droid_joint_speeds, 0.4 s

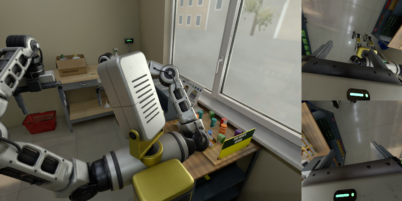R joints 142 -2 -111 62 -35 99 -122, 401 37 482, 0 0 -100, 0 100 0, 110. L joints 8 146 26 86 -29 115 -159, 271 298 584, 0 0 -100, 0 -100 0, 110. Torso joints 470. Base. Camera -338 169 874, 79 -38 -48, -43 -90 0

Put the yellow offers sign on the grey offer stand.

[0.00, 0.00, 0.00, 0.00, 0.00, 0.00, 0.00, 0.00, 0.00, 0.00, 0.00, 0.00, 0.00, 0.00, 0.00, 0.00, 0.000, -0.225, 0.000, -0.001]
